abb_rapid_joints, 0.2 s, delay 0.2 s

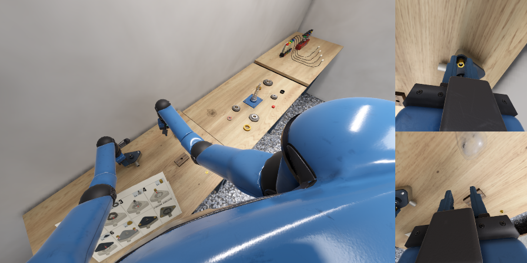R joints -9 35 60 0 -96 23, 634 -128 158, 0 0 -100, -25 -97 0, 37. L joints -3 37 40 0 -77 112, 627 187 58, 0 0 -100, 94 33 0, 20. Torso joints 845. Base. Head -28 55. Camera 94 -34 910, 51 -27 -82, -47 -88 0
T_ROB_R: MoveAbsJ [-9.1,35.5,60.5,-0.1,-95.9,23.4], vmax, fine, tool0;
T_ROB_R: g_MoveTo 37.4;
T_ROB_L: MoveAbsJ [-2.9,37.0,39.6,0.0,-76.8,112.4], vmax, fine, tool0;
T_ROB_L: g_MoveTo 20.2;
Set_torso [845.0];
Set_base [0.0,0.0,0.0];
Set_head [-28.0,54.9];

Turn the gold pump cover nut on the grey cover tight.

T_ROB_L: MoveAbsJ [-3.0,37.0,39.7,-0.2,-76.9,141.7], vmax, fine, tool0;
T_ROB_L: g_MoveTo 0.2;
Set_base [0.0,0.1,0.0];
Set_head [-27.8,54.9];
